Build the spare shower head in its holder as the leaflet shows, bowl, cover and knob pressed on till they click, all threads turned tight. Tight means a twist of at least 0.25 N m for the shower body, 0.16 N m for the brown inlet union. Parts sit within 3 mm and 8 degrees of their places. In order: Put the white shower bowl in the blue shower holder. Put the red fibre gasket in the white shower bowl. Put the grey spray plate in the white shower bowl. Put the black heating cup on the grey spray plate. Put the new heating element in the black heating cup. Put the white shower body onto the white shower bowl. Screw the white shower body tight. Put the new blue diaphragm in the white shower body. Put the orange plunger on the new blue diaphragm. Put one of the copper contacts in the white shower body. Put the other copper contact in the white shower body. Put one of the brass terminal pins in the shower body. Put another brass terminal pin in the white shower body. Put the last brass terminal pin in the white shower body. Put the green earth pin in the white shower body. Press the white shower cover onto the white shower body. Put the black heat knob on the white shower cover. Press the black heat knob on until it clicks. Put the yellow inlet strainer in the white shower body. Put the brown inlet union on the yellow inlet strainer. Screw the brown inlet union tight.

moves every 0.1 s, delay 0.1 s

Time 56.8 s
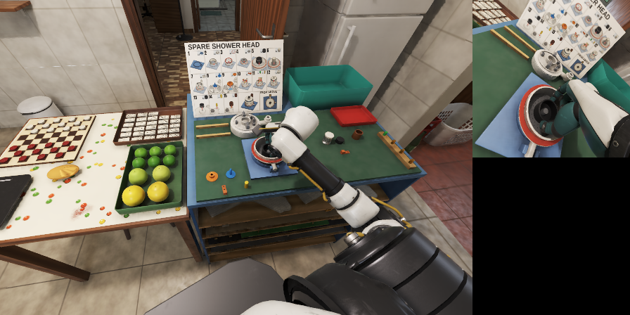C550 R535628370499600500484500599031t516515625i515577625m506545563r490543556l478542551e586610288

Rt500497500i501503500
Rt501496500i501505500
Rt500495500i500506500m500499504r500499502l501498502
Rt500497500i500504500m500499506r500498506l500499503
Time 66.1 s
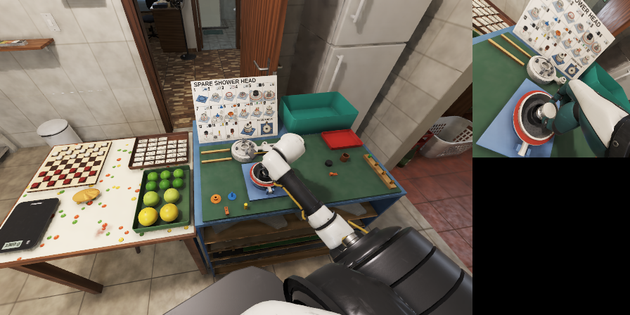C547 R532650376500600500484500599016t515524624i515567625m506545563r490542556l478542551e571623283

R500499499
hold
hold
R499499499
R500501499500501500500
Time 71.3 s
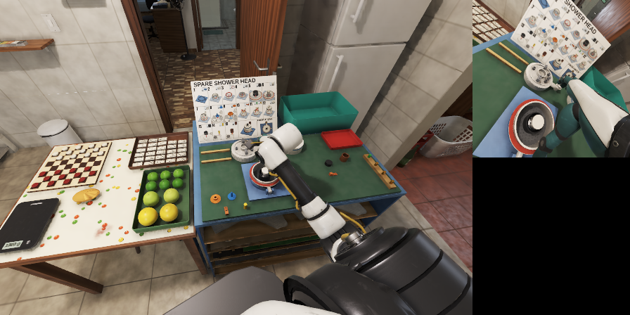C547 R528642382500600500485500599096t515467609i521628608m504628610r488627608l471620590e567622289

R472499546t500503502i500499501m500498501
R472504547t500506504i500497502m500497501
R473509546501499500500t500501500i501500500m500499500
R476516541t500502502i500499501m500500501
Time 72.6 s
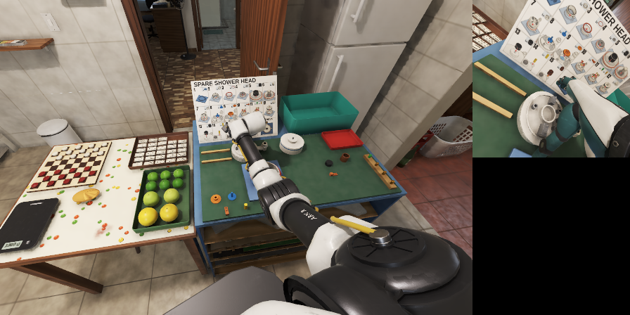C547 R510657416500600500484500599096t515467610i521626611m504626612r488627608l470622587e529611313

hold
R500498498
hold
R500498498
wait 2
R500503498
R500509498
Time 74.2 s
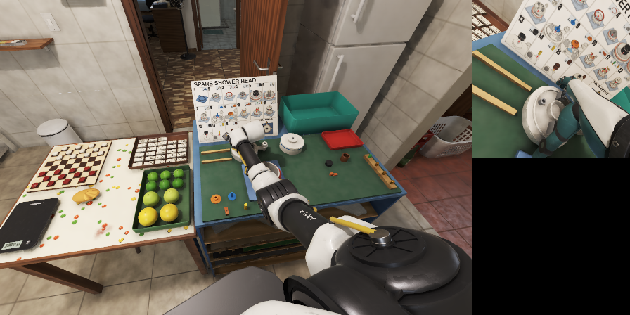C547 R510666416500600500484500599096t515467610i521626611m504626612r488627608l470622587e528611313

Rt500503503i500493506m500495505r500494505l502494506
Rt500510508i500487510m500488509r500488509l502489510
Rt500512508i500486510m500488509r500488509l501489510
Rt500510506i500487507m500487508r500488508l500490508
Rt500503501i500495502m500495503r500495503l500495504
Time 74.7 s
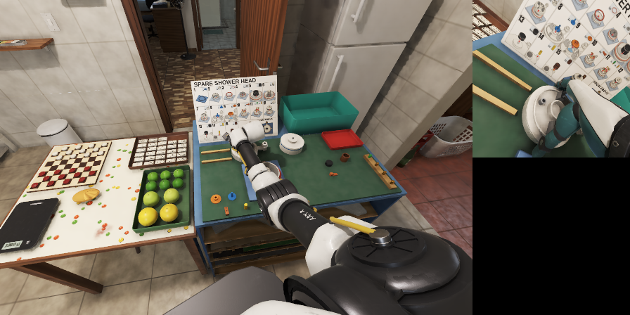C547 R510666416500600500484500599096t515475616i521616619m504617620r488617615l472613596e528611313

Rt500498497i500492503m500499499r500493504l500495504
Rt500504500i500491503m500499498
Rt500510504i500489504m500498499
Rt500511505m500497500r500498501
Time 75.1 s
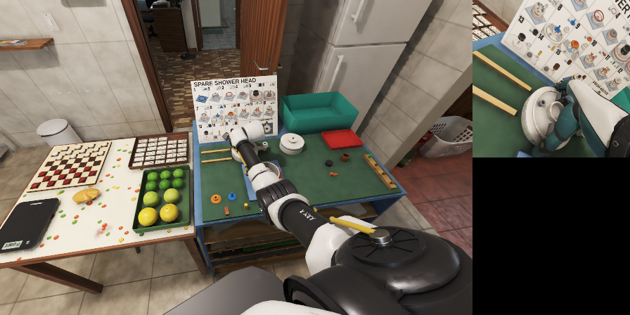C547 R510666416500600500484500599096t515474615i521612621m504614621r488610620l472606601e528611313

Rt500513506i499488505m500494503r500497501l500498501
R500497499r500496501
R500488499t499511504
R501477497501500499500i499486505
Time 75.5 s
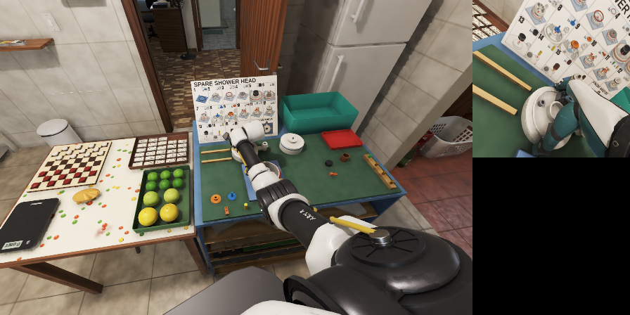C547 R510666416500600500484500599096t516478618i521613621m504613622r488611620l472602604e528611313

R504465490501498499500
R508460480500497499500t497511503r501497501
R513463470500495499500
R517470463501493498500
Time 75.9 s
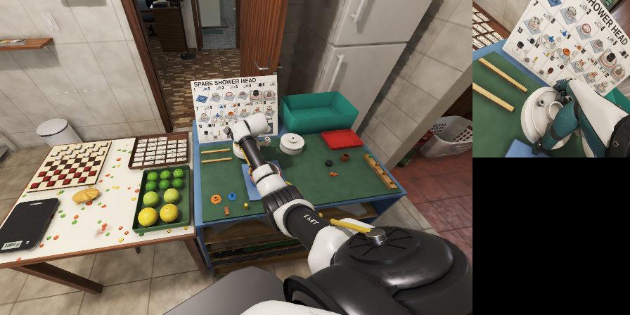C548 R512654411501600501482500598096t517478619i521613621m503613622r487610620l472600604e533615309

R520478458501491497500t496511502m501494501r501496501
R521484456500491497500
R521490455500492498500
R521495455500493498500
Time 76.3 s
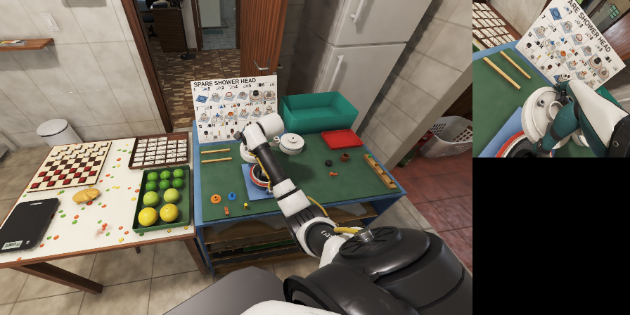C547 R520644395504600503470499596096t516479618i521613621m504613622r487611620l472600604e550622299

R519501458500494499500
R516506464499496499500t496510503
R510511476
R505513488500499500500
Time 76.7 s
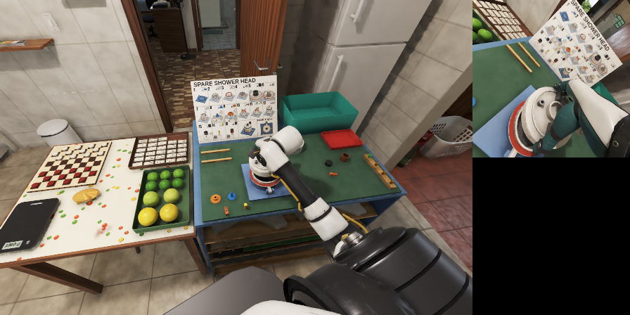C547 R529645378506600504462499593096t516479618i522613621m504613622r488611620l472601604e570622286

R500509496
hold
hold
hold
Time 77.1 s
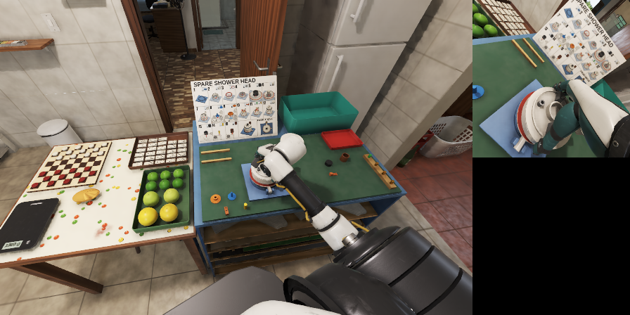C547 R530650374506600504462499592096t515478618i522613621m504613622r488611620l472601604e573622282

R500498499499500500500
R499499500497500504500
R498500502496501508500
R499501502497501506500i498487505m501494501r502495501
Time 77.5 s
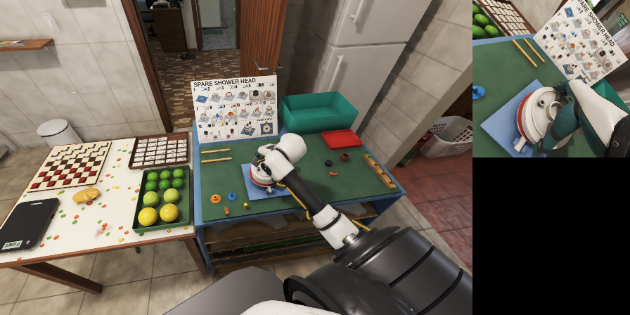C547 R530650374505600502462500592096t515478618i522613621m504613622r488611620l472601604e575621283

R499502500
R499503499
R499503499
R499503499
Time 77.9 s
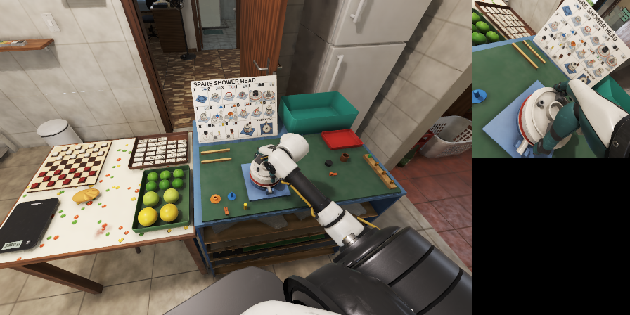C547 R529651375498600499462500593096t515478618i521613621m504613622r488611620l472601604e576620284

R499503499
R499498500
hold
hold
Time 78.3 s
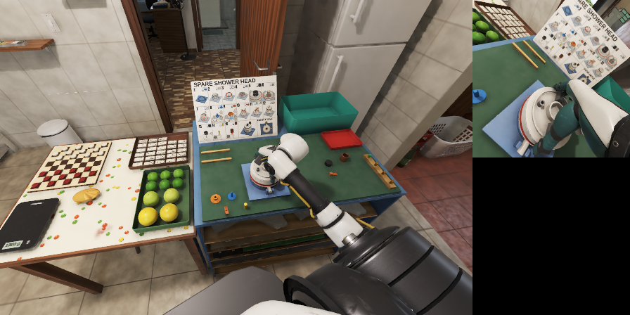C547 R529652375498600499463500593096t515478618i521613621m504613622r488611620l472601604e576620284

hold
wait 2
R499499499500502500500
R499499500500508500500
R499499501500514500500
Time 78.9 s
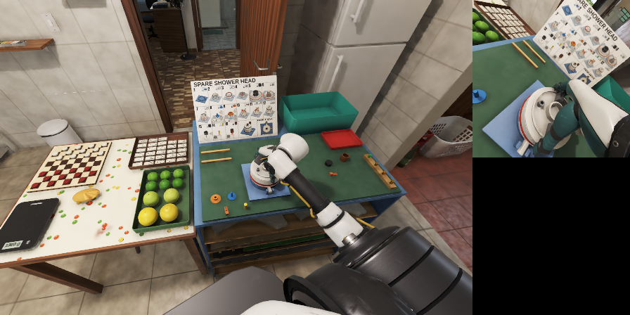C547 R529652375498600499464500593096t515478618i521613621m504613622r488611620l472601604e576620284

R499499501500517499500
R499499501500517499500
R499499501500517500500t499511503i498488504r500496501
R500499501500518500500
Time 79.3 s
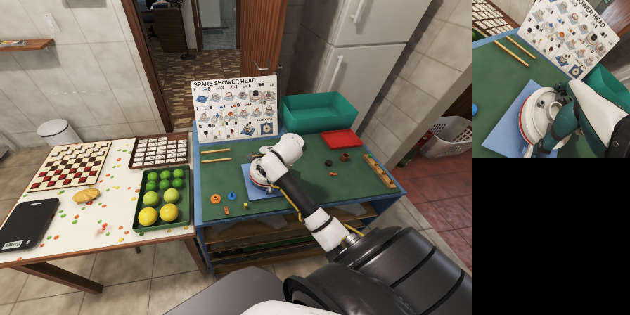C547 R529652376498600500483500598096t515478618i521613621m504613622r489611620l472601604e568625282

R500499501500518499500
R499499501500517499500
R499499501500517500500
R500499501500517500500
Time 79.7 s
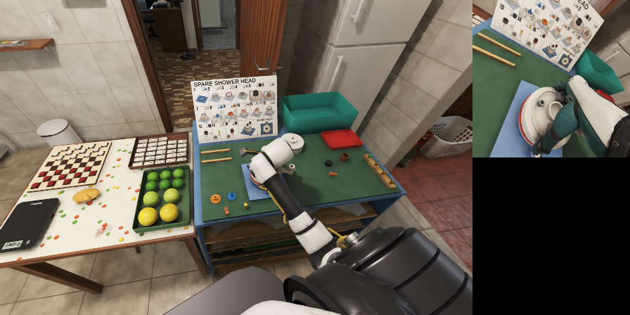C547 R530652376498600500512500599096t516478618i521612621m504613622r488611619l472601604e558628281

R500499501500517499500
R500500501500517499500
R499499501500517500500t496511502
R500499501500517500500
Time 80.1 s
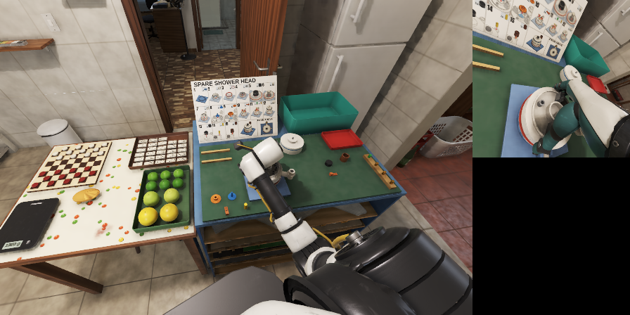C547 R530652377498600501538500593096t516478618i521612621m504613622r488611619l472601604e549630283

R500500501500518500500
R500499501500516500500
R500499500499509500500
Rt498510503i499489504r501495502
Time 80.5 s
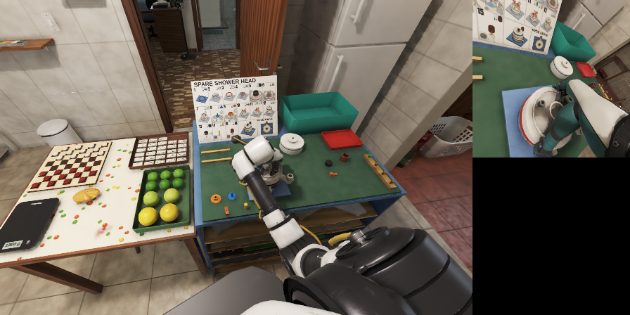C547 R530652377498600502558500582096t514479618i521613621m504613622r488611619l472601604e542630285

R500499500500500500500
hold
hold
R499499499500500500500t502508503i499492503m500496501r500496501
Rt500502501i500498501m500499500r500499500l500501500
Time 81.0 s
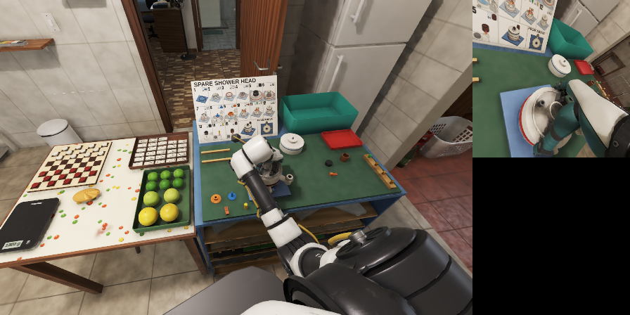C547 R531652378498600502562500579096t514478618i521613621m504613622r488611620l472601604e541630285

Rt500498499i500501499m500501499r500501499
Rt499497498i500503498m500503498r500504498l500502499
Rt499495497i500506496m500505496r500506496l500505497
R499498500t500489490i500516486m500513489r500514489l499517486
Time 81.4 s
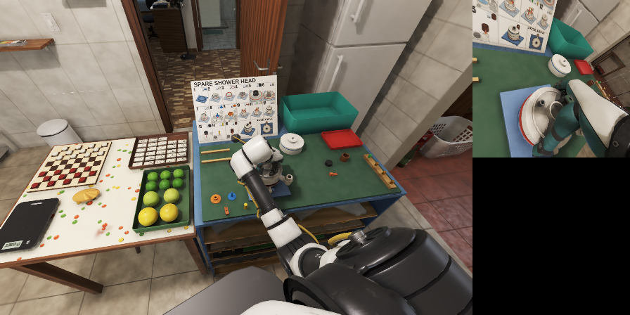C547 R530652377498600501562500579096t515476617i521615620m504615620r488614618l472603603e541630285

Rt499491492i500511490m500511492r500512491
Rt500496495i500506494m500507495r500509493
Rt500501500
Rl499504496
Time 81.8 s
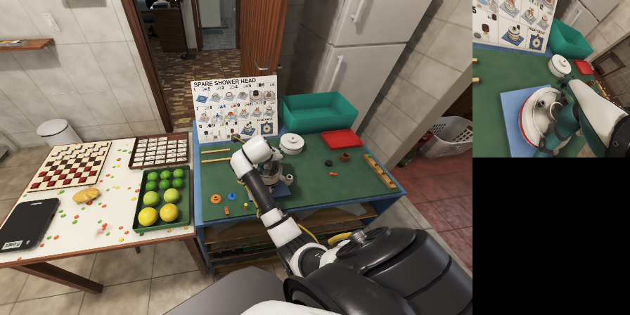C547 R530652377498600502562500579096t515467609i521627610m504627612r488627608l472617593e541630285

R500496499l499504496
R500487499l499504496
R502477498500499500500l499504496
R512471495499496500500
R522471492499492500500
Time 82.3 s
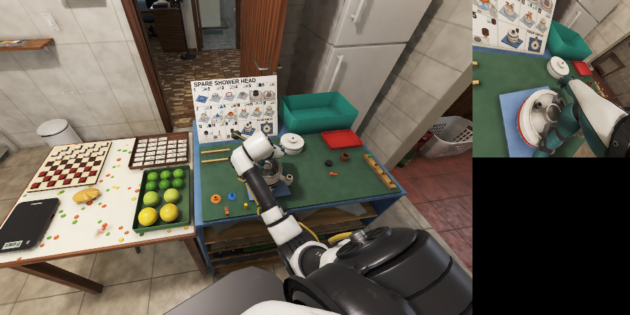C547 R531649377498600502561500579096t515468610i521626610m504626612r488627608l471620589e542629286

R531478489499487499500
R535487487499485499500
R533492488500487499500
R528495489500490499500
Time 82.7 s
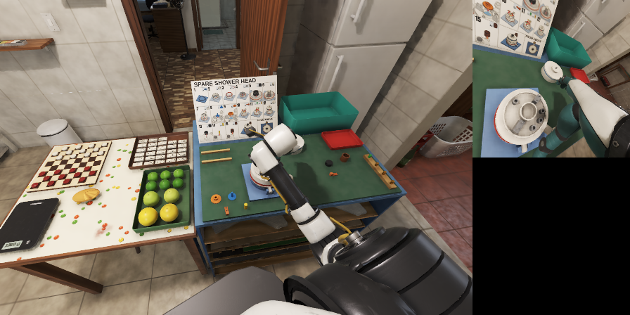C547 R543639373499600500547500588096t515468610i521626610m504626612r488627608l470622587e566624286

R523497490500493500500
R519498492500495500500
R513498495499497500500
hold
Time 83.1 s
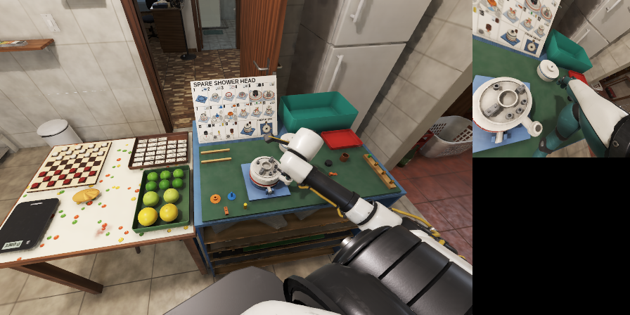C547 R554638369500600500536500593096t515468610i521626610m504626612r488627608l470622587e596603284

R499499500
hold
hold
hold
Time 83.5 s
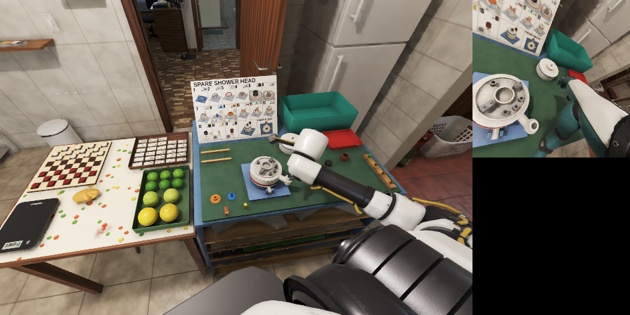C547 R556638369500600499535501594096t515468610i521626610m504626612r488627608l470622587e601596285

hold
R498499501
hold
R498499501
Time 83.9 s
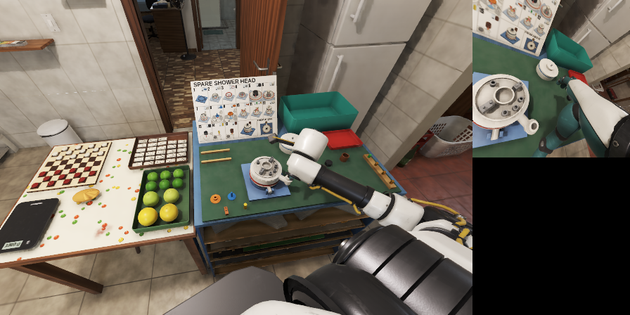C547 R556638369500600499535501594096t515468610i521626610m504626612r488627608l470622587e601597285

hold
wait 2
Rt516510507i501503499m500502500
Rt548539508i503507496m500505500r499503499l499500500
Rt565572494i504512491m501518496r497508497l497500499
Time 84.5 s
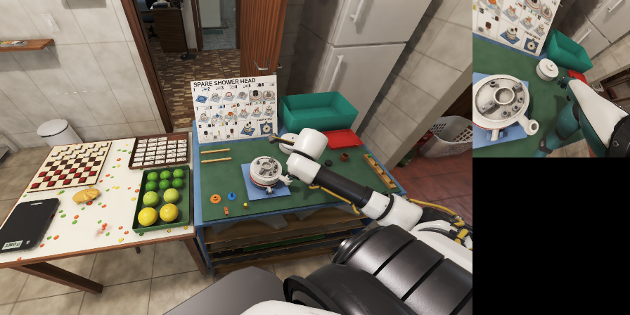C547 R556638369500600499535501594096t515468610i521626610m504626612r488627608l470622587e600597285

Rt550596472i505513489m501522492r496515492l493500499
Rt506599458i503510491m501519491r496514491l492499500
Rt477572465l493501498
Rt477536482m500501499r499501499
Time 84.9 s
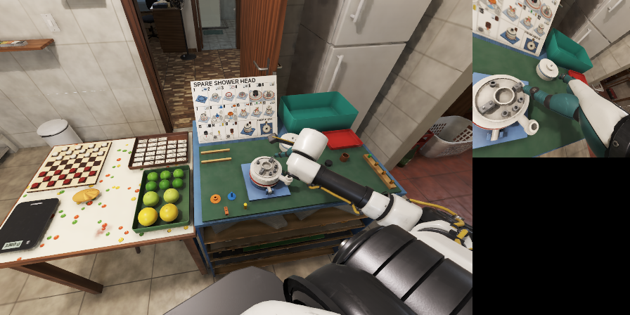C547 R556638369500600499535501594066t586565592i526641599m504650605r484642600l465620589e600597285

Rt485509499i497493507m500491508r500497503
Rt492489510i491464526m499454523r500478516l499495503
Rt486474514i490431530m500409505r504427516l504461515
Rt476460509i495416519m502404468r507403480l513427497
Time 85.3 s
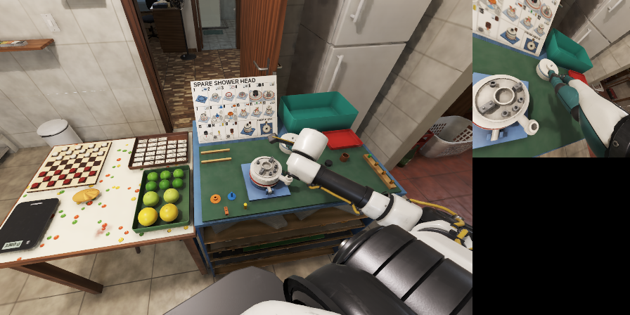C547 R556638369500600499535501594023t560599578i523634607m504639613r483638604l461618591e600597285

Rt467455498i499436503m502437454r506422455l515429470
Rt475467495r504466452l506458457
Rt485482494i500491498l504489470
Rt493493497i500497499m500499494r500500492l504499488
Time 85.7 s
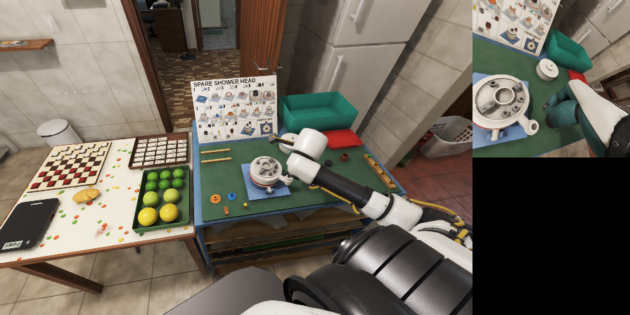C547 R556638369500600499535501594000t533557586i517553626m506545584r490542581l472542581e600597285

R498500500t497498497m500500495r500500497l502500495
R498505499
R498510498t499499498r500500499
R498514498
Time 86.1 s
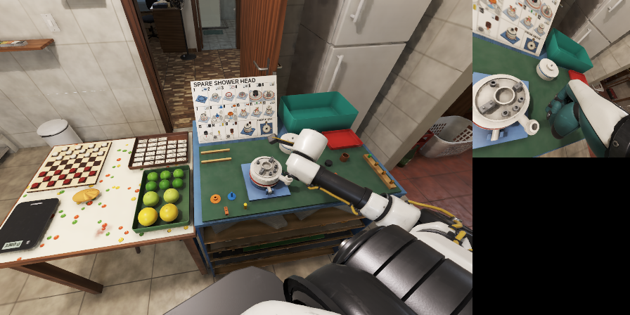C547 R556639369500600499535501594000t522545581i517548624m506543575r490540567l478539560e599599284

R498515497
R498513495
R496509492
R493504487
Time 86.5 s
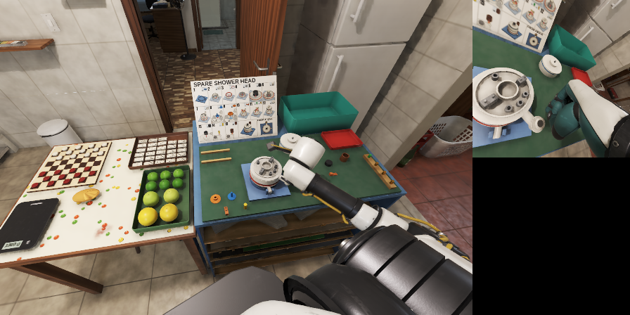C547 R555645368500600499535501594000t521544580i517548624m506543574r490540566l478539559e595606280

R488500481
R481499474
R473499471
R467499476
